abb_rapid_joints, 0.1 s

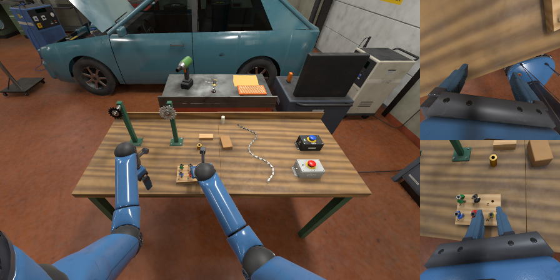R joints -35 22 81 -11 -65 -163, 617 108 100, 61 20 -77, 32 -95 1, 29. L joints 20 22 86 0 -106 133, 539 381 71, 2 1 -100, -46 -89 -2, 94. Torso joints 734. Camera 111 8 822, 70 7 -71, 10 -100 0
T_ROB_R: MoveAbsJ [-34.7,22.1,80.9,-11.5,-64.7,-162.8], vmax, fine, tool0;
T_ROB_R: g_MoveTo 29.1;
T_ROB_L: MoveAbsJ [19.9,21.8,85.6,0.1,-106.1,132.8], vmax, fine, tool0;
T_ROB_L: g_MoveTo 94.0;
Set_torso [734.2];

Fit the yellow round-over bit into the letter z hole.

T_ROB_R: MoveAbsJ [-34.4,22.9,75.5,-11.8,-60.0,-162.1], vmax, fine, tool0;
